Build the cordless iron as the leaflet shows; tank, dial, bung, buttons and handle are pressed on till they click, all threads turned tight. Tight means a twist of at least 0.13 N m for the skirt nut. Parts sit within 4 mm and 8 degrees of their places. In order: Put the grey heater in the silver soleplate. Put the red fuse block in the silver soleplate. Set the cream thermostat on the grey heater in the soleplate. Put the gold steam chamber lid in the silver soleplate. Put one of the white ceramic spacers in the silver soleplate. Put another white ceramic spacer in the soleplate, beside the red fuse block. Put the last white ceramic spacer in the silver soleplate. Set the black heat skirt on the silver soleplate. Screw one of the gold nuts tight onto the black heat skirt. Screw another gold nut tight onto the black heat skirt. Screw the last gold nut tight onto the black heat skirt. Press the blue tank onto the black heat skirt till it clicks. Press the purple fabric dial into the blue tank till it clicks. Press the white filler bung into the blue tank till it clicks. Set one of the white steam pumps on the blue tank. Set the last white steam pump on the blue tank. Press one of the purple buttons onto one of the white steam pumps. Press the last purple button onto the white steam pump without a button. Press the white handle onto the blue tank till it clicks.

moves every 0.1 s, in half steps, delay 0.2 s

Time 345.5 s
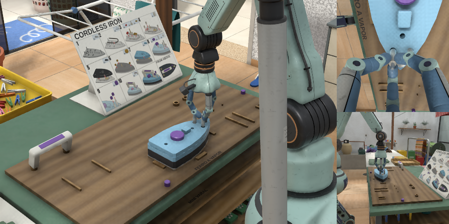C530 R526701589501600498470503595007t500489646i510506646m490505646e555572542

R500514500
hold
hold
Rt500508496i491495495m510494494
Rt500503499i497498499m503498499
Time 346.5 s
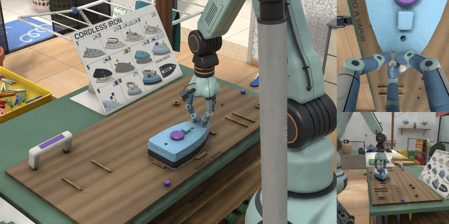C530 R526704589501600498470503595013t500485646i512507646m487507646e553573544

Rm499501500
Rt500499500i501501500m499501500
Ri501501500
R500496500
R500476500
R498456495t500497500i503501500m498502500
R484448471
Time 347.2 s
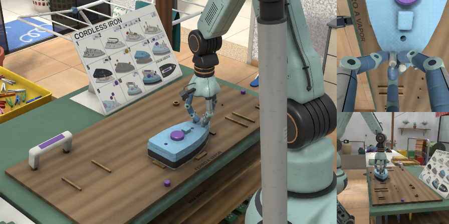C530 R526703589501600498470503595019t500482646i515509646m485509647e553573544

R471448443t500498500m498501500
R461462421
R455482410
R452498406499498502500
R452508406
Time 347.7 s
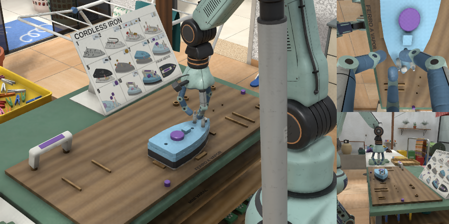C530 R519691575501600498470502595024t500480646i518510646m483510647e559568532

R452516406
R452524406499500502500
R454536412
R456548417
R463564426499498502500
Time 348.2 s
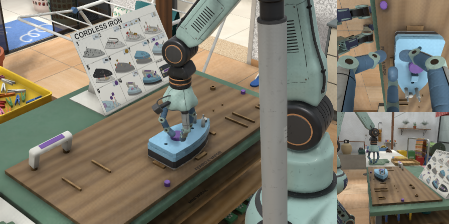C530 R506696548501600500470501595025t500480646i518510646m482510647e556567526

R471574441
R481570463
R491558481
R499534493
R501512498
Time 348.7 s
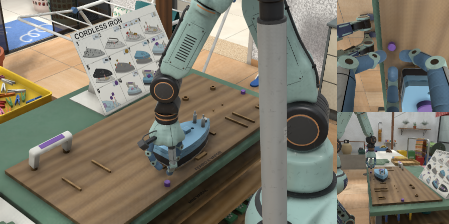C530 R499712535501600500469500595025t500480646i518510646m482510647e542572527

hold
hold
R502516501
R503530499
R501534498
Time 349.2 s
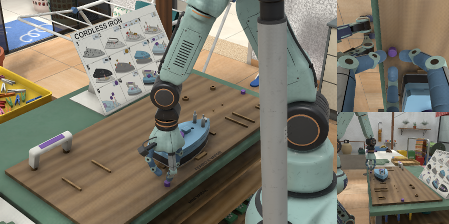C530 R499715535500600499469501595025t500480646i518510646m482510647e538574528

R500530500
R500518500
R500506500
hold
Rt500505500i496498500m505497500
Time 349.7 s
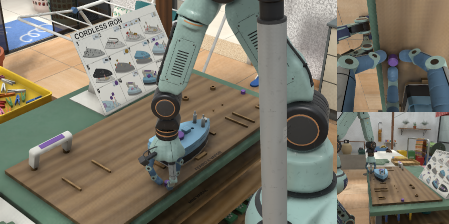C530 R499722535501600499469501595025t500480646i518510646m482510647e531578530

hold
Rt500505500i496498500
Rt500505500i496498500m505497500
Rt500505500i496498500m505497500
Rt500502499i496498499m504498498
Rt500508495i489494493m512493492
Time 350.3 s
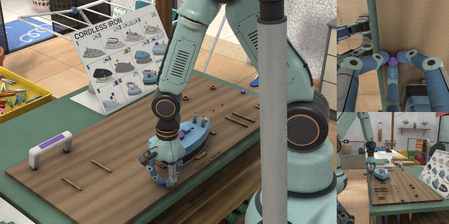C530 R499722535500600499469501595015t500485647i514508647m487507647e531578530

R500502500t500514492i482490488m519489487
Rt500515491i480489486m520489486
Ri481490488
Rt500514492
hold
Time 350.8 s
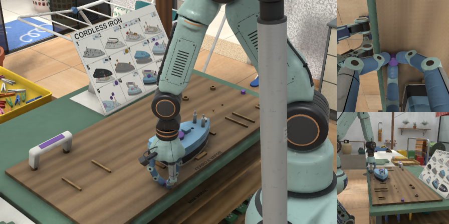C530 R499722535500600499469501595011t500487646i513507646m489506646e531578530

hold
R501474503
R503446508
R514426524
R524416544
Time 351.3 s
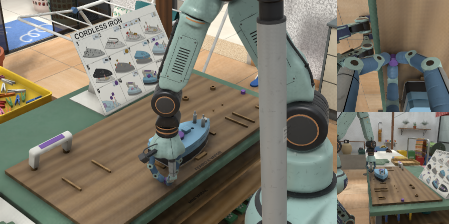C530 R500716536500600499469501595011t500487645i513507646m489506646e537575529

R533422567
R540438581501502498500
R546454593
R549468596
R551478602
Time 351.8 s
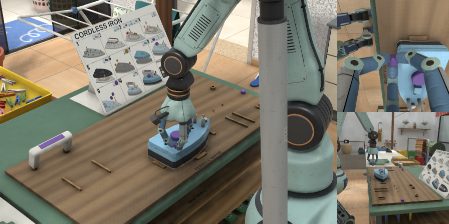C530 R509698553500600499469501595011t500487645i513507646m489506646e557567527

R550486603
R550492603
R550498599501502498500
R542504582
R530506560
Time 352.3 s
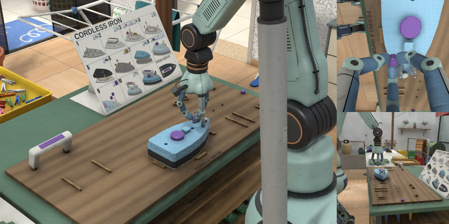C530 R521694578499600498470501595011t500487645i513507646m489506646e559568531

R516504533
R506502511
R501502503503500499500
hold
R500502500
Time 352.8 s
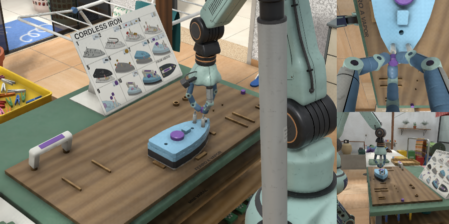C530 R526695589500600499470501595011t500487645i513507646m489506646e558569538

R502506501502500501500
R502512501
R502518501503500499500
R500520500
R500516500
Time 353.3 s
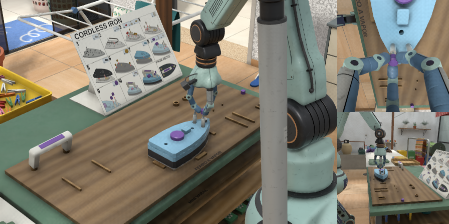C530 R526696589500600500470500595011t500487645i513507646m489506646e557570538

R500512500
R500512500
R501514498
hold
hold
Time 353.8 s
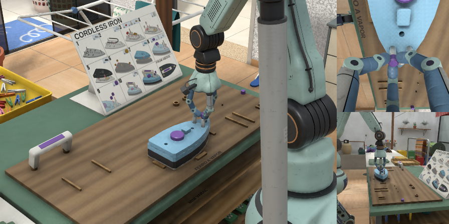C530 R526700589500600501470499595011t500487645i512507646m489506646e556571540

R500504500
R500498500
R500494500
R500492500
hold
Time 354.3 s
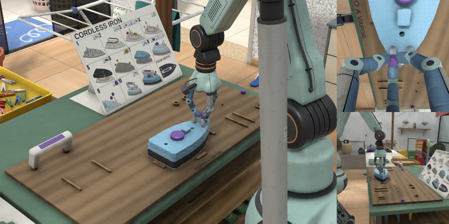C530 R526699589500600501470499595011t500487645i513507646m489506646e556571540

Rt500513494m520491488
hold
hold
hold
R500504500
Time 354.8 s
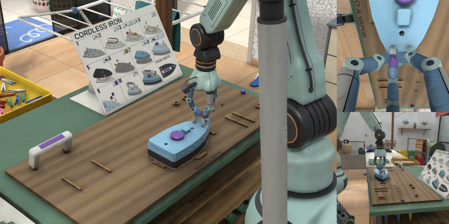C530 R526698589500600501470499595011t500487646i513507646m489507646e556570539

R500506500t500510495i485492492m515492491
R500506500t500503499i495497498m505497498
Rt500499500i501500500m499501500
Rt500497500i502502500m497502500
Rt500496500i503502500m497502500
hold
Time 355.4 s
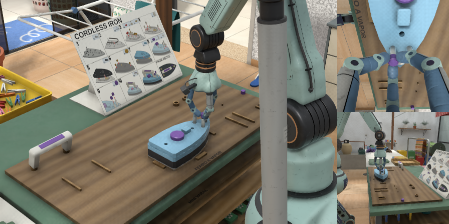C530 R526699589500600501470499595013t500486646i514507646m488507646e556571540

Rm497502500
Rt500498500
Rt500498500i501501500m498501500
hold
R501494503
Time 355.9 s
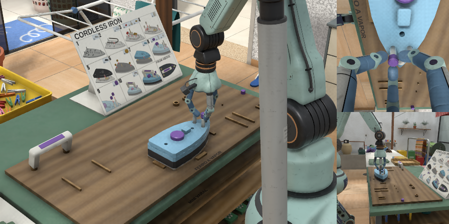C530 R526699589500600501470499595021t500482646i516509646m484509646e556571540

R505476509
R512460523
R526460549t500499500
R538470576
R546482593
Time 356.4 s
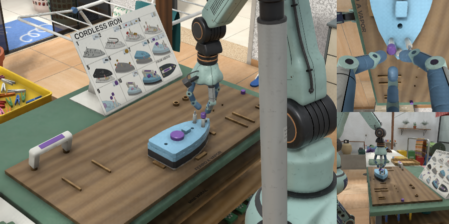C530 R528693592500600501470499595023t500480646i517510646m483510646e558569538

R550490594498500499500
R550496594
R548500594
R549504596
R549508596m499500500
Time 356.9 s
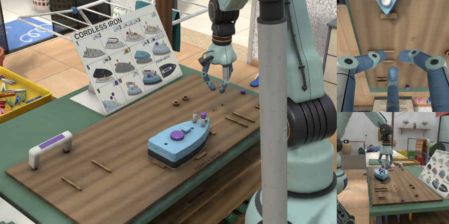C530 R542690620500600499470500595024t500479646i517510646m483510646e560575553

R549514596
R548518594503498499500
R548522594
R547528591
R545536590500500500500
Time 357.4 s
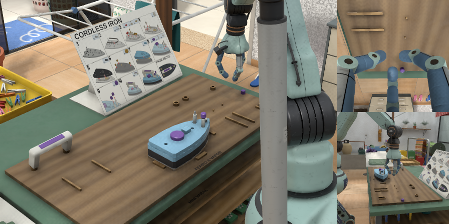C530 R554693643500600499469500595024t500479646i517510646m482510646e562584568

R543546585
R538560576
R531568564503498499500
R521566542
R509556519
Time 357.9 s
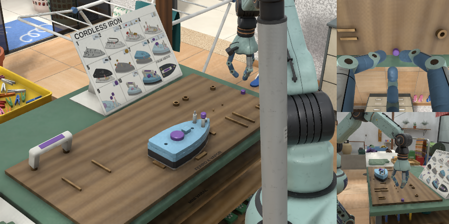C530 R565705665499600498469501595024t500479646i517510646m482510646e568602587

R501532507
hold
hold
hold
R498514499
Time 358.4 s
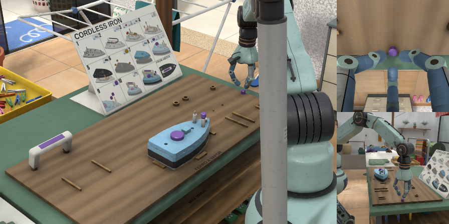C530 R568715670500600499469500595025t500479646i517510646m482510646e569611593

R498528499
R499534497
R500530500
R500518500
hold
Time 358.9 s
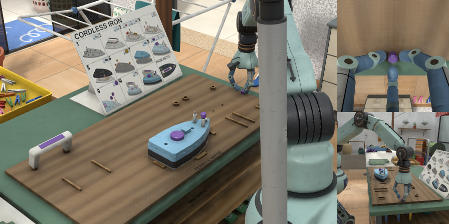C530 R567721670500600500469500595025t500479646i517510646m482510646e569614595

R500500500
Rt500504500i496498500m504498500
hold
Rt500504500m504498500
Rt500504500i496498500m504498500
Rt500504500i496498500m504498500
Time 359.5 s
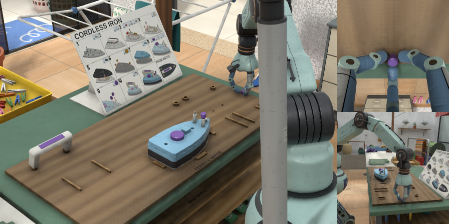C530 R567722669500600500469500595019t500482646i515509646m484509647e569615595

Rt500504500i496498500m504498500
Rt500503498i496497497m505497497
Rt500509495i488493492m512493492
Rt500514492i481489487m519489487
Rt500515492m519489487
hold
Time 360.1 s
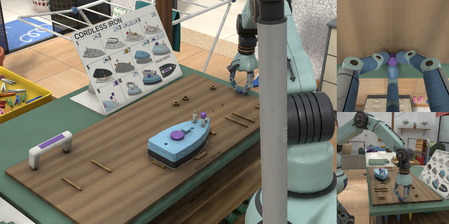C530 R567722669500600500469500595012t500486646i512507646m488507646e569615595

hold
R499478497m518489488
R496454494
R486432478
R474424460
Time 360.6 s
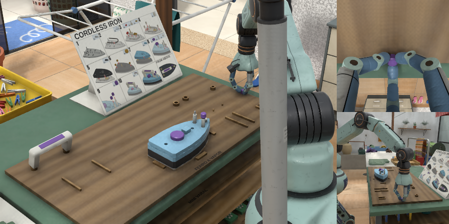C530 R567720669500600500469500595011t500486646i511506645m488507646e569614594

R464426442
R457438430498502499500
R451452423
R447462417
R444470414
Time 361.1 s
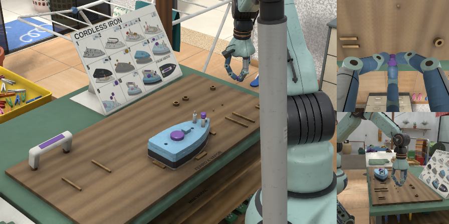C530 R559701656500600500469500595011t500486646i511506645m488507646e564593578

R444476414
R442482413
R442486413
R442490413
R443492411497502501500
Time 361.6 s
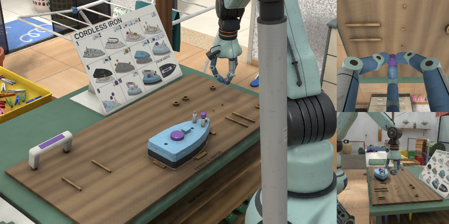C530 R545694634500600500469500595011t500486646i511506645m488507646e559582564

R443496411
R445500412
R444506414
R445508416
R456510432
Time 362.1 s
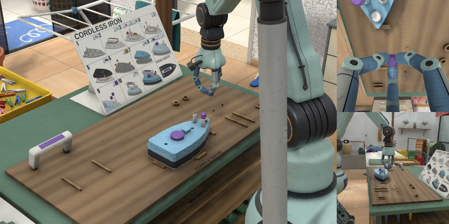C530 R530692610501600500470500595011t500486646i511506645m488507646e556574549

R468510453
R483508475
hold
hold
hold
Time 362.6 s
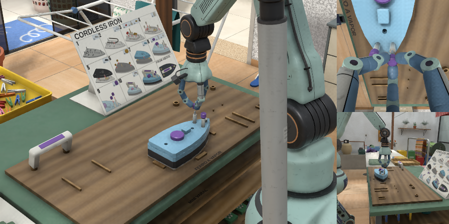C530 R520695594501600499470501595011t500486646i511506645m488507646e554572542

hold
R500506500498500499500
R500512500496500498500
R500518500t500515492i483490489m517488488
R500518500
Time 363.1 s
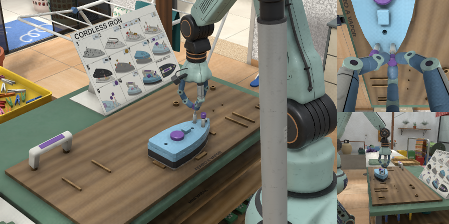C530 R520695595501600499470501595011t500486646i511506645m488507646e554572543

R500516500
R500514500
R500512500
R500514500
hold
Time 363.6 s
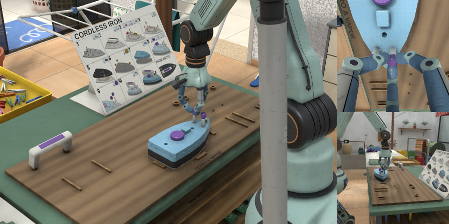C530 R520699595501600498470503595011t500486646i511506645m488506646e552574545

hold
R500504500
R500496500
R500494500
R500492500
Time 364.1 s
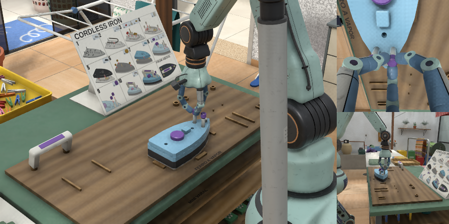C530 R520699595501600498470503595011t500486646i511506645m488506645e552574546

hold
hold
hold
R500504500
R500508500t500511494i488492493m514492492
Rt500504498i496497498m505497498
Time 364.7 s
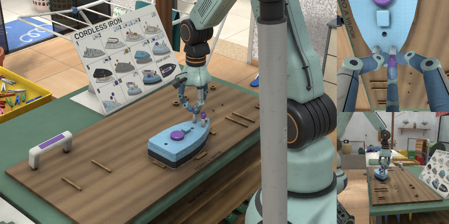C530 R520698595501600498470503595011t500486646i511506645m488506645e552573545

Rt500499500i501500500m499500500
Rt500497500i502502500m497501500
Rt500497500i503502500m497501500
hold
Ri502501500m499501500
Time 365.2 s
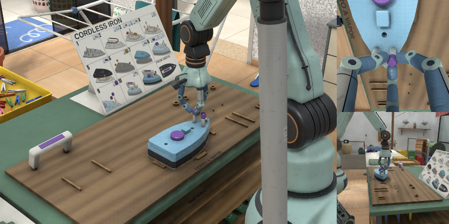C530 R520699595501600498470503595016t500483646i513508646m486507646e552574545

Rt500499500i502501500m499502500
Rt500498501i502501501m498502501
Ri502501501
R500494500t500493501i507504501m494504501
R498472499502490501500t500487500i512507500m488507500
R491452496504478502500t500488500
R459458484505468504500
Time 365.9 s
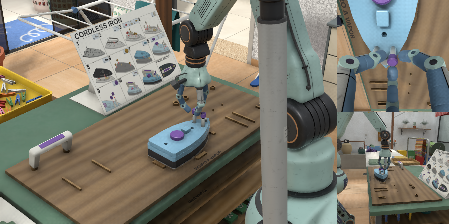C530 R520699595501600498470503595025t500479647i517510646m482510647e552574545

R423472472505462504500m497502500
R401486467505460504500i502501500
R397494465505460504500
R397498465506458505500
R395500464508458506500
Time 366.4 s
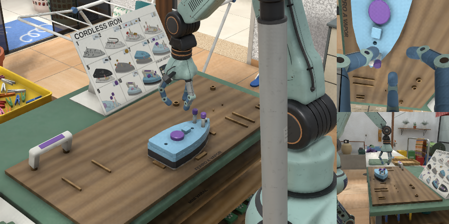C530 R506690590498600502444498583049t500467647i528516646m472516647e552571539

R395502464508458506500
R398504463506458505500
R400504464506460505500
R400506464509460504500
R397508465509458504500
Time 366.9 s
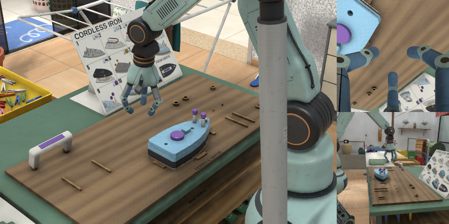C530 R477690580493600507416490554050t500467647i529517646m472516647e541575538

R397510465509458504500
R397512465510460502500
R398514463512460503500
R400516464512460503500
R402520465512458503500
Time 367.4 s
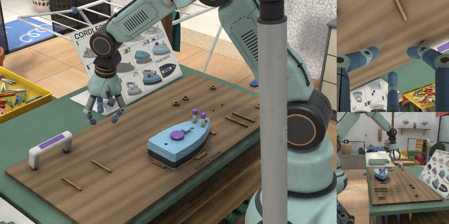C530 R450692571488599512403486518050t500467647i529517646m472516647e526583537

R403526468513460501500
R408532470513462501500
R428534475512466503500
R451530482510474502500
R476518494505486502500
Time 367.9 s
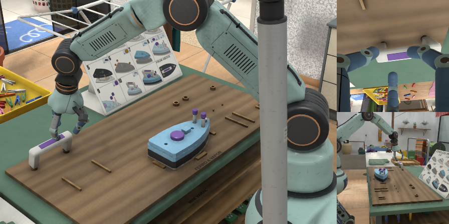C530 R423698561482597517403485479050t500467647i529517646m472516647e510597533

R494506499
R500500500
hold
R502502501
R508502501
